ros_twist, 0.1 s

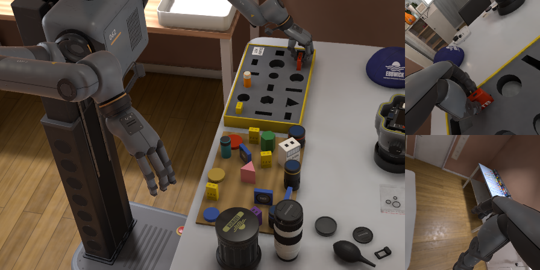R 421 -477 600, -1 0 -100, 87 -50 -1, 96, tips 17 -13 122, 29 106 123, 6 107 125, -18 107 121. L 476 630 88, 2 1 -100, -100 -3 -2, 12, tips 17 -31 123, 25 -60 124, 6 -59 125, -14 -43 56. Base. Camera 895 -1243 1517, -30 66 -69, 93 35 -7

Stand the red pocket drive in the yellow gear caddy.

right_twist: {linear: {x: 0.000, y: 0.000, z: 0.000}, angular: {x: 0.00, y: 0.00, z: 0.00}}
right_gripper: {position: 0.096}
right_thumb: {thumb_x: 0.000, thumb_y: 0.000, thumb_z: 0.000}
right_index: {index_x: 0.000, index_y: 0.000, index_z: 0.000}
right_middle: {middle_x: 0.000, middle_y: 0.000, middle_z: 0.000}
right_ring: {ring_x: 0.000, ring_y: 0.000, ring_z: 0.000}
left_twist: {linear: {x: 0.000, y: 0.000, z: 0.000}, angular: {x: 0.00, y: 0.00, z: 0.00}}
left_gripper: {position: 0.016}
left_thumb: {thumb_x: 0.000, thumb_y: 0.000, thumb_z: 0.000}
left_index: {index_x: 0.000, index_y: 0.000, index_z: 0.000}
left_middle: {middle_x: 0.000, middle_y: 0.000, middle_z: 0.000}
left_ring: {ring_x: 0.000, ring_y: 0.000, ring_z: 0.000}
cmd_vel: {linear: {x: 0.000, y: 0.000}, angular: {z: 0.00}}
